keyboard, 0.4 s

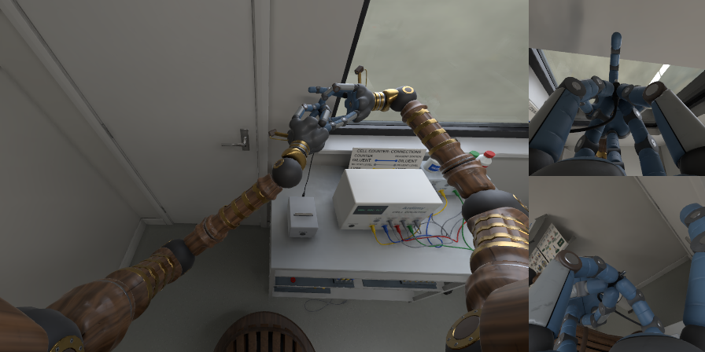R 184 407 644, -100 8 -4, 8 100 1, 4, tips 0 -11 162, 115 0 177, 0 12 162, -116 0 177. L 184 408 621, 44 -9 89, -75 -59 30, 8, tips 0 13 179, 20 0 178, 0 -14 180, -13 0 179. Base. Head 0 50. Camera 1755, 0 77 64, 100 0 0

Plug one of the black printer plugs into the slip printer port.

R> w1 z6 thumb 0 -8 3 index 1 0 -1 middle -1 10 6 L> x8 thumb 0 -1 -1 index 0 1 0 middle 0 1 -1
